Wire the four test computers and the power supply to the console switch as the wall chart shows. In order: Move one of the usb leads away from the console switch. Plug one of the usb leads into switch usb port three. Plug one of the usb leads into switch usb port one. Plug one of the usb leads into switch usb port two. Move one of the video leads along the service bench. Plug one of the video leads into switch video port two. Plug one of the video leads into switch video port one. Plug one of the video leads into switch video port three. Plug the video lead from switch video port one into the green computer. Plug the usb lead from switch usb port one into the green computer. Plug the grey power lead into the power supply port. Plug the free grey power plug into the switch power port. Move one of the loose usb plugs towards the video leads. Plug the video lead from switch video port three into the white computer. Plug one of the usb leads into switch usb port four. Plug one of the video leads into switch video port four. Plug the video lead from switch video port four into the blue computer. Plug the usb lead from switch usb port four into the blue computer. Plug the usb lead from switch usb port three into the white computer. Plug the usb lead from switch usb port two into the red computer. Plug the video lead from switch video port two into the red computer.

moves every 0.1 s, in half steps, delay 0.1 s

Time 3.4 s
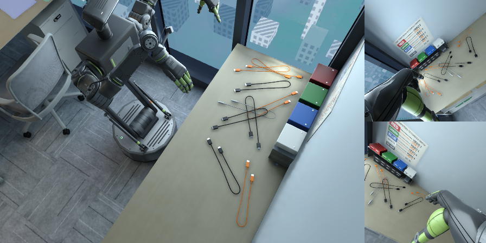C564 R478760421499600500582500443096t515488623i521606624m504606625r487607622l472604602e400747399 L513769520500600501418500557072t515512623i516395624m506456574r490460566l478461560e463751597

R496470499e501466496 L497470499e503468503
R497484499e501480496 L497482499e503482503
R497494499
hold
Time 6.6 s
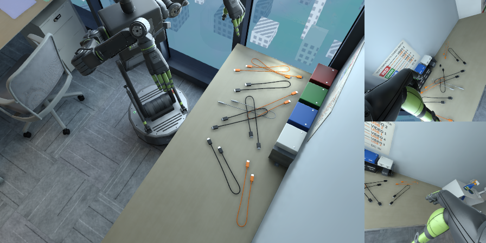C564 R463755423499600500549500413096t515488623i521606624m504606625r487607622l472604602e383741436 L537765497500600501451500587072t515512623i516395624m506456574r490460566l478461560e526745588

B499510486
B499510486
B499510485
B499511485
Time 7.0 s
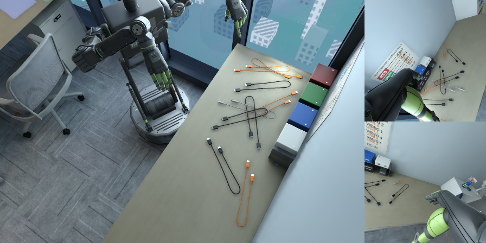C564 R462755423499600500545500411096t515488623i521606624m504606625r487607622l472604602e382741440 L539765494500600501455500589072t515512623i516395624m506456574r490460566l478461560e532745586

B499511485
B499511485
B499511485
B499511485
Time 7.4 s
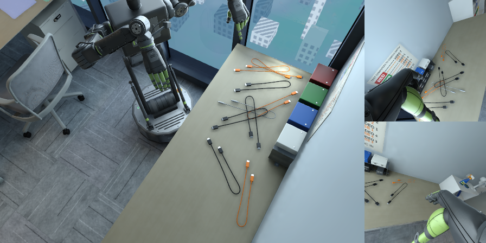C564 R460755424499600500541500409096t515488623i521606624m504606625r487607622l472604602e381741444 L541765491500600501459500591072t515512623i516395624m506456574r490460566l478461560e538745583

B499510486
B499510486
B499509487
B499509487
